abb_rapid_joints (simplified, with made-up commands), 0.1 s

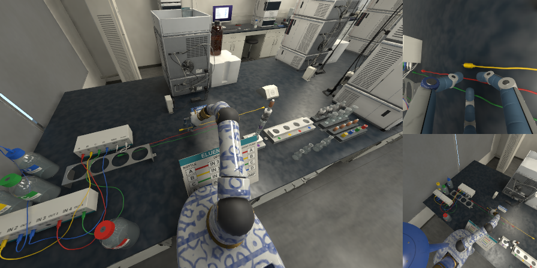R joints 24 69 14 60 -141 -48 -105, 727 -30 63, 36 56 -74, -38 -64 -67, 30, tips 0 -23 146, 20 12 147, -20 12 147. Torso joints 575. Base. Camera 13 123 797, 62 -23 -75, -35 -94 0
MoveAbsJ [23.5,69.4,14.0,60.2,-140.9,-47.5,-104.6], v10, fine, tool0;
g_MoveTo 30.0;
Set_thumb [0.0,-22.9,146.4];
Set_index [19.5,11.7,147.0];
Set_middle [-20.2,11.7,146.9];
Set_torso [575.5];
Set_base [0.0,0.0,0.0];

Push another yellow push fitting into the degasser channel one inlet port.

MoveAbsJ [23.4,69.8,14.1,60.2,-140.6,-46.8,-104.9], v40, fine, tool0;
Set_thumb [0.0,-22.3,146.2];
Set_index [20.3,11.4,147.1];
Set_middle [-21.1,12.4,146.4];
Set_base [0.1,0.0,0.0];
